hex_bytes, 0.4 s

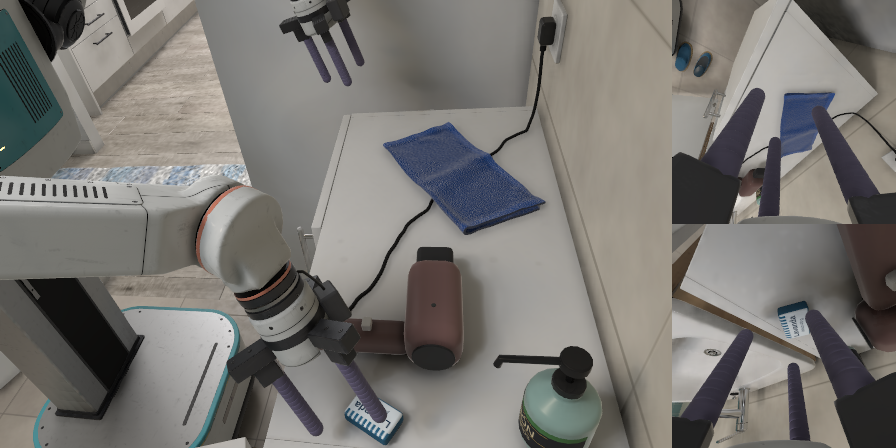R -55 510 282, 35 91 -24, 14 21 97, 72. L -39 404 897, 29 96 -3, 76 -21 61, 65. Camera 563, -9 65 75, 99 13 0

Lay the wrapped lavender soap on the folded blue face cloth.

7CA80D82080680380C6068008018008008008006F9
